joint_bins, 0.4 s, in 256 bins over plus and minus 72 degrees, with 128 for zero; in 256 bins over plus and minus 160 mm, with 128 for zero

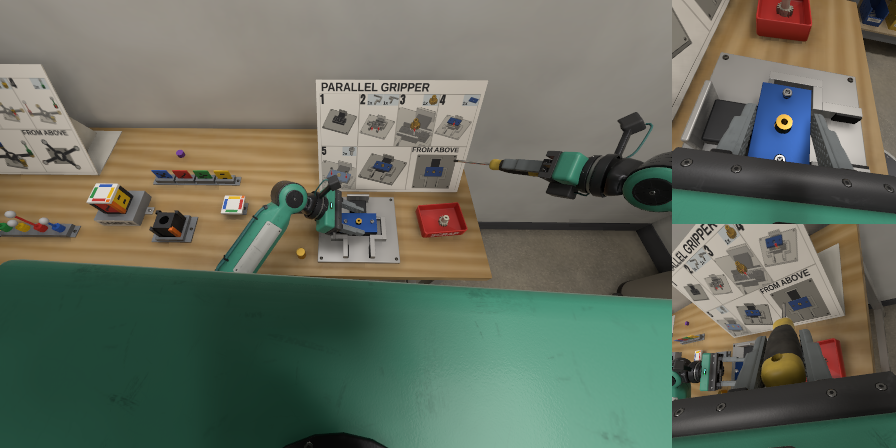R joints 89 93 -106 128 85 -25 -147, 494 -349 240, 60 51 -62, 17 -84 -52, 33. L joints 6 11 -29 108 58 -73 125, 448 -38 46, 5 -82 -58, -100 -5 -1, 57. Torso joints 707. Base. Head 4 63. Camera 116 2 677, 45 3 -89, 6 -100 0

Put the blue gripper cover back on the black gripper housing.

128 128 128 128 128 128 128 1 128 128 128 128 127 127 129 163 128 128 128 128 128 128
